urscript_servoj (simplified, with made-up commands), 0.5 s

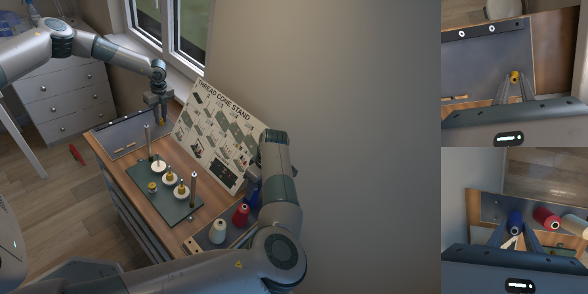R joints 83 27 -88 70 -96 86 -49, 736 -194 84, 1 0 -100, -100 -5 -1, 45. L joints 91 43 -112 77 -84 69 -55, 692 367 33, 0 0 -100, 100 4 0, 25. Torso joints 663. Base. Camera 269 -418 798, 52 46 -72, 75 -64 13
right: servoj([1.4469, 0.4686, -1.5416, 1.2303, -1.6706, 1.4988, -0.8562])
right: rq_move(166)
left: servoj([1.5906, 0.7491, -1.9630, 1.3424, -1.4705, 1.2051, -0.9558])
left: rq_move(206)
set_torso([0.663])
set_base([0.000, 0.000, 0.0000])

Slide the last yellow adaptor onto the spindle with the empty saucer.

right: servoj([1.4485, 0.4683, -1.5417, 1.2286, -1.6687, 1.5022, -0.8574])
right: rq_move(186)
left: servoj([1.6882, 0.7206, -1.9629, 1.5139, -1.4647, 1.2638, -0.7681])
left: rq_move(255)
set_torso([0.661])
set_base([0.000, 0.000, -0.0004])
